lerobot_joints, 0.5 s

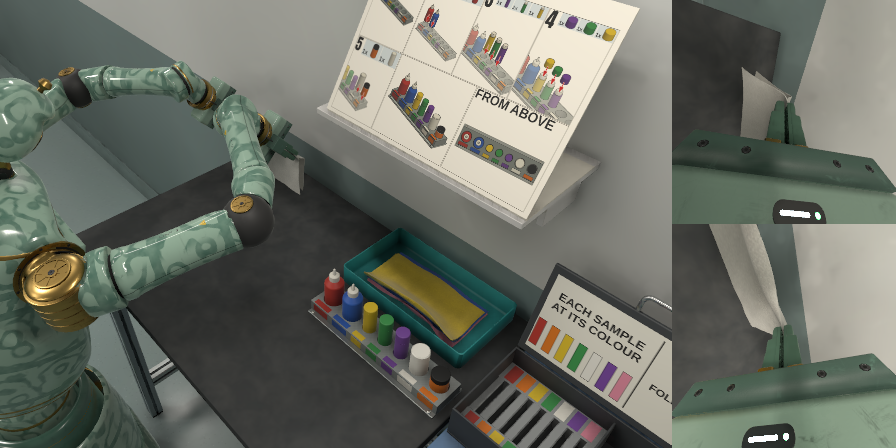R joints 116 25 -88 88 -147 92 -52, 705 -104 187, 67 1 -74, 74 0 67, 2. L joints 112 25 -82 88 85 -96 2, 708 109 187, 68 0 -73, 73 0 68, 2. Torso joints 179. Base. Camera 5 -1003 962, 52 55 -66, 73 -68 0
{"right_j1.pos": 115.9, "right_j2.pos": 25.3, "right_j3.pos": -87.8, "right_j4.pos": 88.1, "right_j5.pos": -146.8, "right_j6.pos": 92.3, "right_j7.pos": -52.3, "right_grip.pos": 2, "left_j1.pos": 111.7, "left_j2.pos": 25.3, "left_j3.pos": -82.0, "left_j4.pos": 88.1, "left_j5.pos": 85.4, "left_j6.pos": -96.2, "left_j7.pos": 2.2, "left_grip.pos": 2, "t1.pos": 178.8, "forward.pos": 0.0, "left.pos": 0.0, "turn_left.pos": 0.0}

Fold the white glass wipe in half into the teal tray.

{"right_j1.pos": 115.9, "right_j2.pos": 25.4, "right_j3.pos": -87.7, "right_j4.pos": 88.2, "right_j5.pos": -146.9, "right_j6.pos": 92.3, "right_j7.pos": -52.2, "right_grip.pos": 0, "left_j1.pos": 111.7, "left_j2.pos": 25.3, "left_j3.pos": -82.1, "left_j4.pos": 88.2, "left_j5.pos": 85.3, "left_j6.pos": -96.2, "left_j7.pos": 2.3, "left_grip.pos": 0, "t1.pos": 178.8, "forward.pos": 0.6, "left.pos": -123.6, "turn_left.pos": 0.0}
